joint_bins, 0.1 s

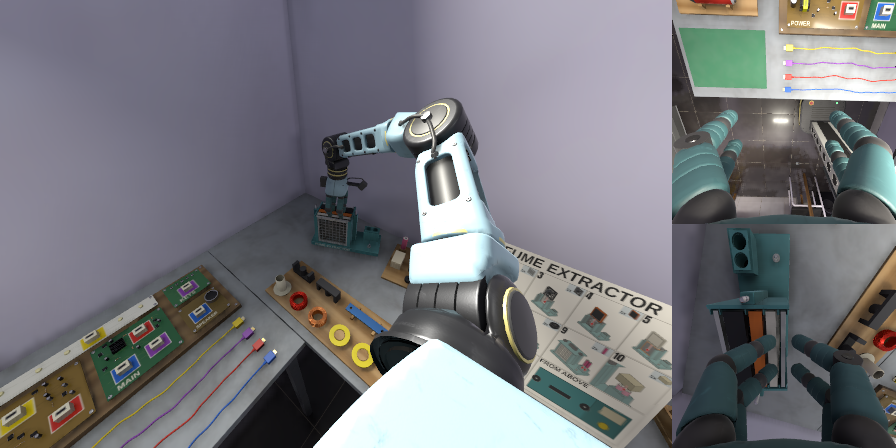R joints -44 123 11 70 -52 67 53, 475 -546 176, 1 1 -100, -41 91 0, 15, tips 19 -16 131, 19 16 131, -19 16 131, -19 -15 131. L joints -6 112 20 107 116 -96 114, 396 386 342, 0 0 -100, 0 -100 0, 96, tips 19 55 131, 19 -57 132, -19 -57 132, -19 56 132. Torso joints 741. Base. Head -52 40. Camera 106 -68 631, 47 -60 -65, -79 -62 0

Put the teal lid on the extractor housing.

147 127 124 137 123 138 134 35 128 128 128 128 128 128 128 128 128 128 128 128 128 128 128 128 128 128 128 179 128 124 128 128 132 128 128 132 128 128 124 128 128 128 128 128 128 128
